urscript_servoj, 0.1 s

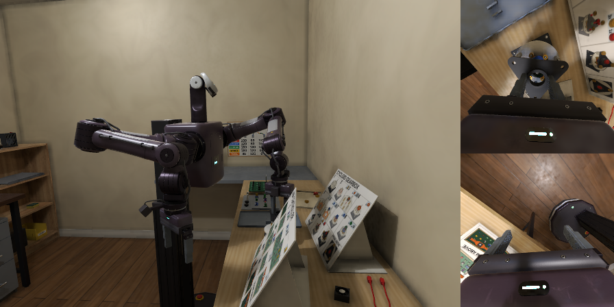R joints 70 137 -78 139 -78 8 -143, 162 -465 145, 0 0 -100, -84 55 0, 110. L joints 109 3 -110 97 -69 17 74, 412 -51 130, 0 0 -100, 94 -34 0, 43. Torso joints 690. Base. Camera 536 -1143 545, -28 95 -15, 96 28 -3
servoj([1.2288, 2.3905, -1.3566, 2.4174, -1.3651, 0.1464, -2.4924]) # right
rq_move(0) # right
servoj([1.9073, 0.0522, -1.9177, 1.6942, -1.2015, 0.2893, 1.2961]) # left
rq_move(156) # left
set_torso([0.690])
set_base([0.000, 0.000, 0.0000])

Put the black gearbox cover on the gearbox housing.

servoj([1.2284, 2.3905, -1.3576, 2.4158, -1.3647, 0.1464, -2.4943]) # right
servoj([1.8971, 0.0582, -1.9285, 1.6956, -1.1946, 0.2762, 1.2903]) # left
rq_move(179) # left
set_base([0.000, 0.000, 0.0003])
